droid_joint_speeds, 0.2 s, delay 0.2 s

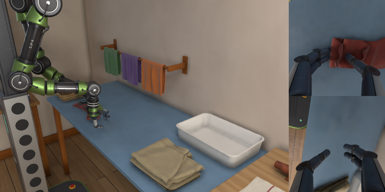R joints 16 -33 113 -6 -87 -38, 281 -244 122, 48 20 -85, 78 34 52, 34, tips 0 -26 146, 12 25 146, -12 25 146. L joints -45 -1 69 -41 -85 -61, 350 60 18, 3 5 -100, 45 89 6, 41, tips 0 29 145, 12 -29 146, -12 -29 146. Torso joints 837. Base. Camera -290 -1441 811, 54 75 -38, 80 -59 -3

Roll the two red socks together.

[0.01, -0.01, 0.00, 0.00, 0.01, -0.01, 0.73, 0.000, 0.000, 0.000, 0.000, 0.000, 0.000, 0.000, 0.000, 0.000, -0.01, -0.01, 0.00, -0.05, 0.01, 0.05, 1.00, 0.000, -0.050, -0.023, 0.000, 0.046, -0.015, 0.000, 0.044, -0.015, 0.000, 0.000, 0.000, 0.00]
